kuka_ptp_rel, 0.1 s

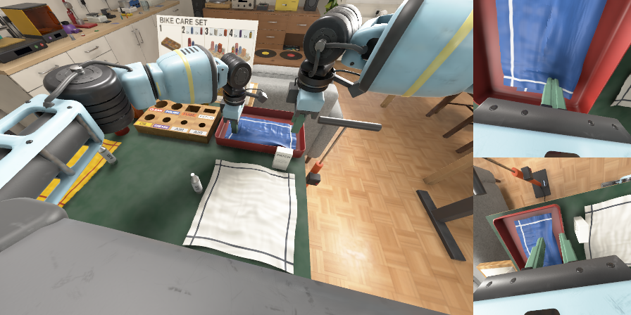R joints 135 19 -100 83 -80 85 -27, 571 -74 125, 11 -1 -99, -99 0 -11, 29. L joints 120 16 -97 64 94 -84 -44, 627 115 18, 0 1 -100, -100 2 0, 0. Torso joints 381. Base. Head 12 52. Camera 197 16 416, 60 13 -79, 21 -98 0

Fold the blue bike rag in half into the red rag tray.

L: PTP_REL {A1 0.02, A2 0.30, A3 0.00, A4 0.57, A5 -0.05, A6 0.02, A7 0.28}
L: GRIP(0.4)
